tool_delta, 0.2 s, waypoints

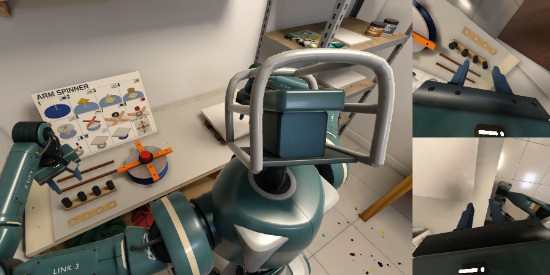R 202 582 699, 0 100 -1, 79 -1 -61, 34. L -392 582 359, -1 100 0, -61 -1 -79, 52. Base. Camera 771, 4 71 70, 100 -5 0

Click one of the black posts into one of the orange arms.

R500500500 L499491509500500501491 B500500500
